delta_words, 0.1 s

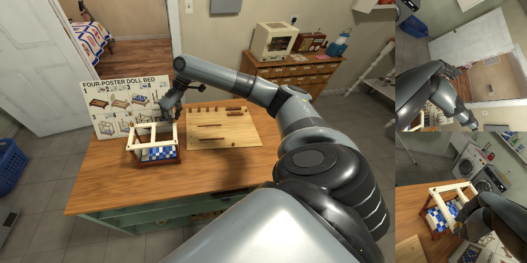R -105 464 466, 1 100 1, -81 1 -59, 9, tips 17 32 124, 25 60 125, 6 55 125, -14 43 56. L -335 29 160, 25 -13 96, 88 -38 -28, 96, tips 17 13 122, 29 -106 123, 6 -107 125, -18 -107 121. Base. Head -33 50. Camera 659, 0 76 65, 100 0 0

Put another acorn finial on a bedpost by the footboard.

R up 3 open 3t500498500i500501500m500503500r500500500 L right 0 B500500500 E501500
